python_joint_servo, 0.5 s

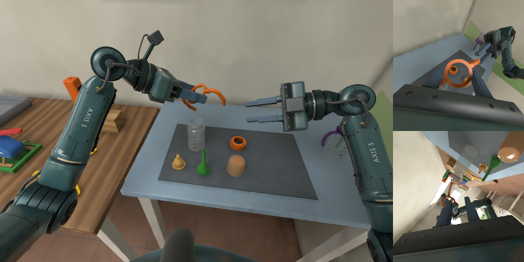R joints 24 32 2 108 -84 81 89, 478 -176 201, 30 91 -30, -71 0 -70, 29. L joints 50 10 -26 96 -110 80 -17, 524 -37 234, 21 -86 -47, -94 -31 13, 61. Torso joints 392. Base. Camera 113 -6 473, 74 -6 -67, -8 -100 0
right.servo_j([0.426, 0.561, 0.032, 1.877, -1.464, 1.412, 1.561])
right.gripper.move(0.029)
left.servo_j([0.880, 0.167, -0.451, 1.671, -1.917, 1.404, -0.300])
left.gripper.move(0.061)
torso.move(0.392)
base.move(0.000, 0.000, 0.000)

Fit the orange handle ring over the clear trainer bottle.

left.servo_j([1.085, 0.127, -0.608, 1.521, -2.054, 1.607, -0.156])
left.gripper.move(0.057)
